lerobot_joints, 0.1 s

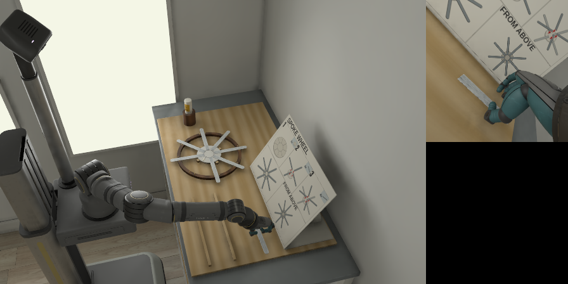R joints 62 77 70 62 -64 42 -7, 619 -252 35, 0 0 -100, 100 1 0, 15, tips 14 19 90, 14 58 91, 5 36 62. Torso joints 520. Base. Camera 262 -1071 1330, 16 71 -69, 97 -23 -2
{"j1.pos": 62.0, "j2.pos": 76.8, "j3.pos": 69.6, "j4.pos": 62.2, "j5.pos": -63.7, "j6.pos": 41.9, "j7.pos": -7.3, "grip.pos": 19, "thumb_x.pos": 13.8, "thumb_y.pos": 19.1, "thumb_z.pos": 90.0, "index_x.pos": 14.2, "index_y.pos": 57.8, "index_z.pos": 91.1, "middle_x.pos": 5.1, "middle_y.pos": 36.5, "middle_z.pos": 61.7, "t1.pos": 520.4, "forward.pos": 0.0, "left.pos": 0.0, "turn_left.pos": 0.0}

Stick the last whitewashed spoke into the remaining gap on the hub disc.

{"j1.pos": 61.9, "j2.pos": 77.0, "j3.pos": 69.4, "j4.pos": 62.1, "j5.pos": -63.9, "j6.pos": 41.6, "j7.pos": -7.3, "grip.pos": 19, "thumb_x.pos": 13.7, "thumb_y.pos": 19.8, "thumb_z.pos": 90.6, "index_x.pos": 14.1, "index_y.pos": 58.9, "index_z.pos": 91.4, "middle_x.pos": 5.1, "middle_y.pos": 36.6, "middle_z.pos": 62.9, "t1.pos": 520.4, "forward.pos": 0.1, "left.pos": 0.0, "turn_left.pos": 0.0}
